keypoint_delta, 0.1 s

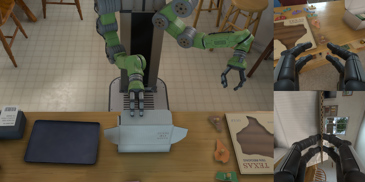R 34 987 661, 3 18 -98, 1 -98 -18, 0, tips 18 -1 145, 18 12 146, -18 11 147, -18 -2 144. L 507 1088 910, -26 56 -79, -95 0 32, 36, tips 18 26 147, 18 -26 147, -18 -26 147, -18 26 147. Base. Camera 1216, 3 78 62, 100 -4 0

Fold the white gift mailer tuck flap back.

R501468493500534511500536506t500515491i500478490m500476488r500518489 L500500500496501501505501498t500500499i500500500m500500500r500500500 B500500500
